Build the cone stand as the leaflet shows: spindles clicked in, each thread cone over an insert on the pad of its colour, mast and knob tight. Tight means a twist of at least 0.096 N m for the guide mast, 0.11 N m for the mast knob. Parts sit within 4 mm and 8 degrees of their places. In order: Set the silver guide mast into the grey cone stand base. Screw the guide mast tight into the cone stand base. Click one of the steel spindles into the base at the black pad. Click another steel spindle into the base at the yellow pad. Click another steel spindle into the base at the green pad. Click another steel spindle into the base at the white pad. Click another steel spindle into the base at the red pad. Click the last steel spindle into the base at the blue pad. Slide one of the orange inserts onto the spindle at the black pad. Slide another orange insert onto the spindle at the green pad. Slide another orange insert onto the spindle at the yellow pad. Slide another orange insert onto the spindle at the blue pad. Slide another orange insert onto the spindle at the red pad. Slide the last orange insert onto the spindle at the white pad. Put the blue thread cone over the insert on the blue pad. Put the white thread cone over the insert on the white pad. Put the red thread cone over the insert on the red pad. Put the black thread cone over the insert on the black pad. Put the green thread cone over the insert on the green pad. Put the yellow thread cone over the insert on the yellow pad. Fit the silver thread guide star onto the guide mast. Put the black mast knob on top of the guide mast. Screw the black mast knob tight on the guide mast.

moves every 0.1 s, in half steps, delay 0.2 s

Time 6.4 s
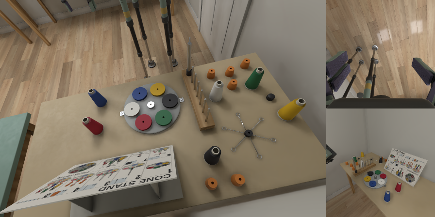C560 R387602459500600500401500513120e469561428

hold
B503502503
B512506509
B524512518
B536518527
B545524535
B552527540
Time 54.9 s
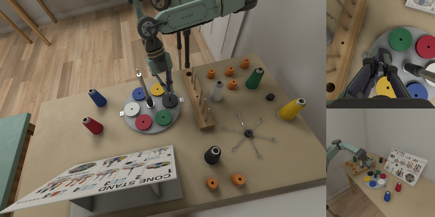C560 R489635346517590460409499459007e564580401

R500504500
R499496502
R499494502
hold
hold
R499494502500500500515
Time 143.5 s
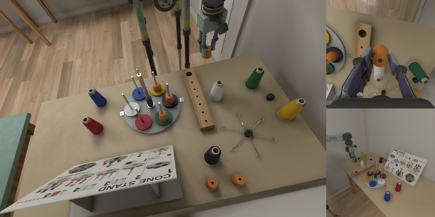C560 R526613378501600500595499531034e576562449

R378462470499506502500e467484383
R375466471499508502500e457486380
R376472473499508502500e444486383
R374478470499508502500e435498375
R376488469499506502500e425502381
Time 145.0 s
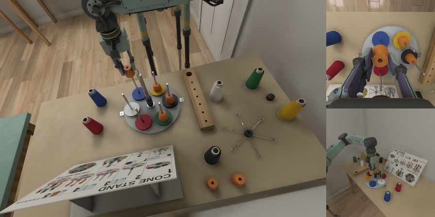C560 R452613361500600500599500516034e538562384

hold
R502500496
R503502495
R503506495
R501506498
R500508500
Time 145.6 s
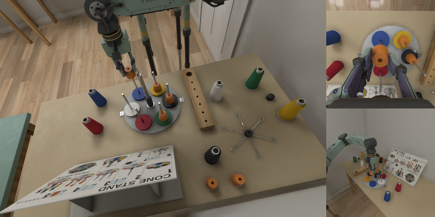C560 R452614360500600500599500516034e539562384

R500510500
R500512500
R500512500
R500508500
hold
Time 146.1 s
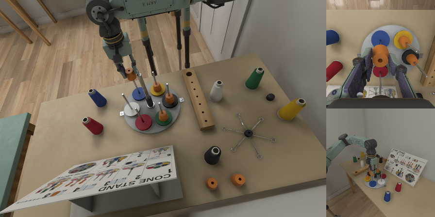C560 R452616360500600500599500516034e539563384

hold
R500522500
R500546500
R500562500
R500564500
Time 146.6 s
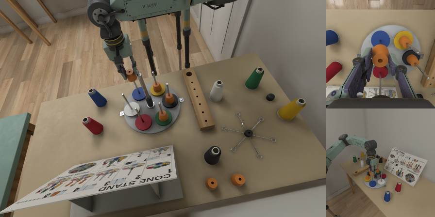C560 R452620360500600500599500516034e539565383

R500564500
R500562500
R500560500
R500554500
R500542500
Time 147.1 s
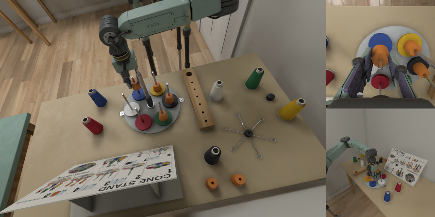C560 R452637360500600500599500516034e540572381

R500532500
R500522500
R500514500
R500508500
hold
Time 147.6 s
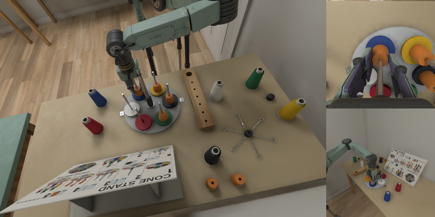C560 R452646360500600500599500516033e540576380

hold
R501502498500500500515
hold
hold
hold
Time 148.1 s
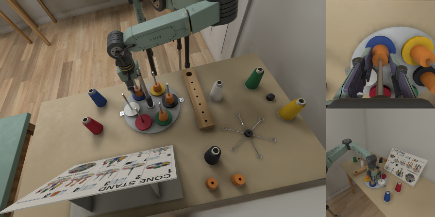C560 R452647360500600500599500516041e540576380

hold
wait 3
R500476500e504498502
R500450500
R500426500496496498500
R500412496492490498500
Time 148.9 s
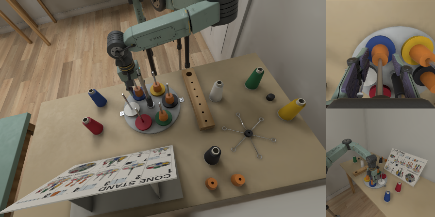C560 R452643360499600500599501516048e540575381

R498398487490484497500
R497388476490476497500e483456507
R495394457492462498500e473472495
R495406436495448497500e462468491
R498440413500434500500
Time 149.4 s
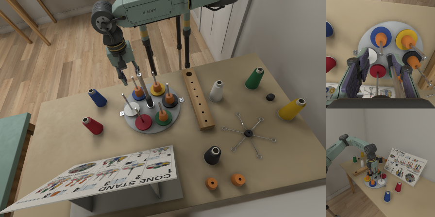C560 R452617356502600493595500531048e537563383

R500472396505426503503
R513506389508424506500
R526524387507424508500
R548534392504430509500
R568536405502440510500
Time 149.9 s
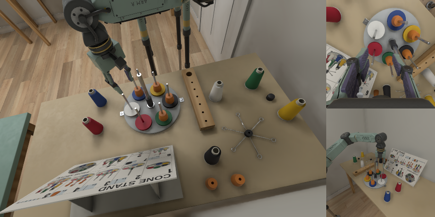C560 R453608332503600498559499581051e527560379

R590536419500446509500
R602538434501450507503
R608544444499450506500
R605548451499450506500
R604556453499448506500e544538514
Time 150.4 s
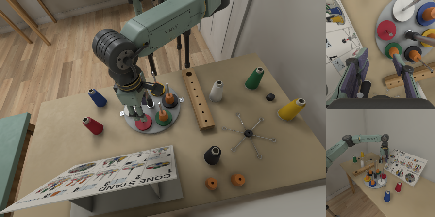C560 R474616310495600501511499599054e534567379

R596558451498450508500
R588560449498452508500
R576558450496458507500
R556548457495468506500
R537532468495480504500
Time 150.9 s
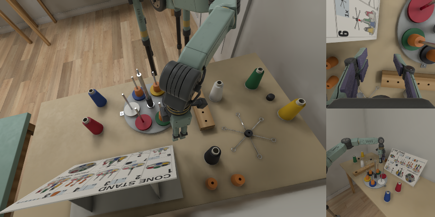C560 R499631297488599497466499594054e542577381

R518518482497488501500
R503506495
R498500499500500500500
hold
hold
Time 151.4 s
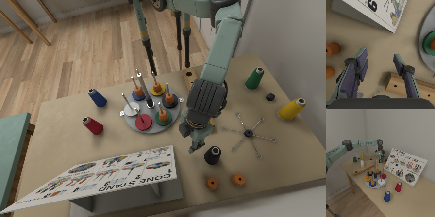C560 R506637291487599493454500589054e543580381

hold
B509500500
B524500500
B538500500
B543500500
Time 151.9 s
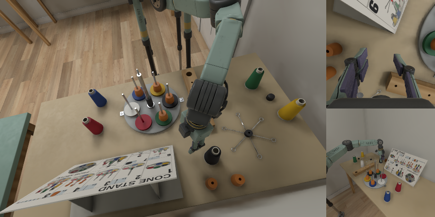C560 R506636288486599493454500589054e544580377

B535500499
B520500499
hold
hold
hold
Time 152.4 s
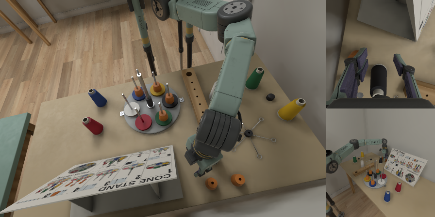C560 R508638272486599494454499589054e546580362

hold
hold
hold
hold
hold
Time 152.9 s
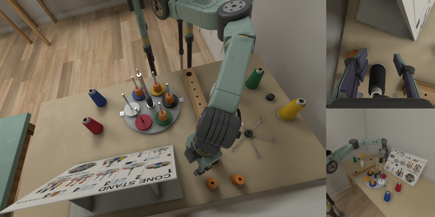C560 R508637273486599493454500589054e546580363

R516500482499484502500
R535498459499468502500
R551498441498452504500
R555498434496444503500
R548498444496452503500
R536496458497464501500
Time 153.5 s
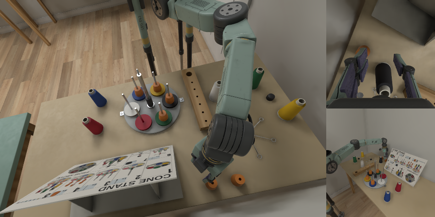C560 R516637264486598489433499574054e540581359

R519498476
R507498490498494499500
R501500498
hold
R500504500
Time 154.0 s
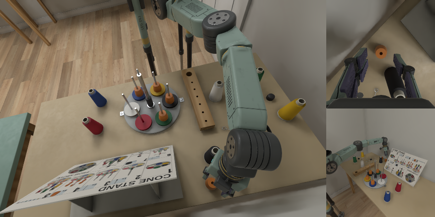C560 R522637257488598485419499558054e534582356

R499522502
R498544504
R500556504
R501558503
R501550503
